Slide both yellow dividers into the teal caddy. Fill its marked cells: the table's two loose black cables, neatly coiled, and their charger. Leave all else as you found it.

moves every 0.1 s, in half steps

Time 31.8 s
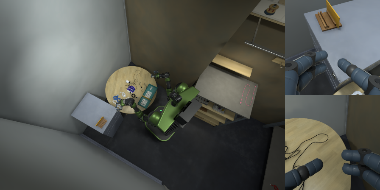C569 R543943504444553564575500566027t500477630i512521630m488521630e608964413 L424921366435561455447506585017t500517645i512484647m488484647e507957345

L384490429500466502500
L384496427500466500500
L382500427500466500500
L382502427500466502500
L382504427499468502500
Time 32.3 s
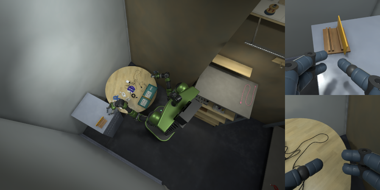C569 R543943504444553564575500566027t500477630i512521630m488521630e608964413 L400920350449562440428507569016t500517645i512484647m488484647e491950345

L382504427500468502500
L382504427500468502500
L389504432500470502500
L423502454500478502500
L461500476
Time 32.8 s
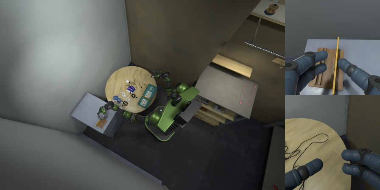C569 R543943504444553564575500566027t500477630i512521630m488521630e609964413 L377921335464562430414507550016t500517645i512484647m488484647e475939343

hold
hold
hold
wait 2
L502500501
hold
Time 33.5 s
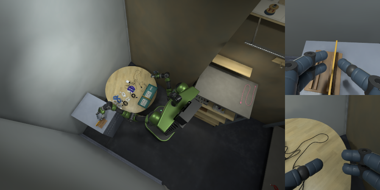C569 R543943504444553564575500566027t500477630i512521630m488521630e609964413 L375921335464561430413506549016t500517645i512484647m488484647e475939342

L500500502
hold
hold
L502498500
hold
L501502496
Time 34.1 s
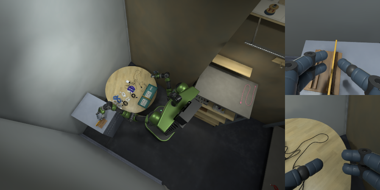C569 R543943504444553564575500566027t500477630i512521630m488521630e609964413 L375922335464561430413506549016t500517645i512484647m488484647e475939343

L495518487
L489536478
L483548473500502500500
L483548473
L487544478
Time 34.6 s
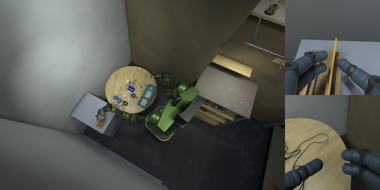C569 R543943504444553564575500566027t500477630i512521630m488521630e608964413 L372929331464561430413506550016t500517645i512484647m488484647e476941340

L492540483
L495536489
L498530492
L499520496
hold
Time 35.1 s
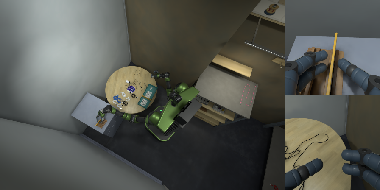C569 R543943504444553564575500566027t500477630i512521630m488521630e608964413 L371936329464561430414506550016t500517645i512484647m488484647e478943338

hold
Lt500496500i500505500m500505500
hold
Lt500496500i500505500m500505500
Lt500495500i500505500m500505500
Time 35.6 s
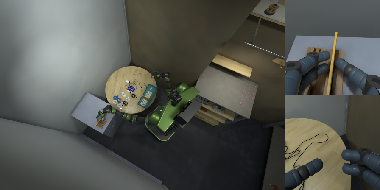C569 R543943504444553564575500566027t500477630i512521630m488521630e608964413 L371937329464561430414506550008t500513645i512488647m488488647e479944338

Li500505500m500505500
Lt500495500i500505500m500505500
Lt500495500i500505500m500505500
Lt500496498i500503498m500503498
Lt500491495i500507496m500508496
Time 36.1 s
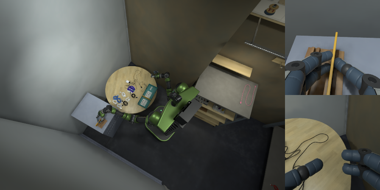C569 R543943504444553564575500566027t500477630i512521630m488521630e608964413 L371936329464561430414506550001t500510646i512492647m488492647e479943338

Lt500485492i500511494m500512494
hold
Lt500486493i500512495
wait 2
Lm500512494
hold
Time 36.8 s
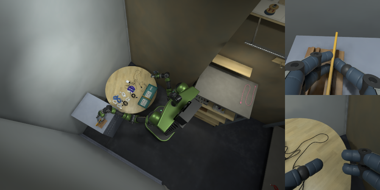C569 R543943504444553564575500566027t500477630i512521630m488521630e608964413 L371937329464561430414506550000t500508645i512493646m488493646e479943338

L501498498
L501496498
hold
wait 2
L502494500
L502480500
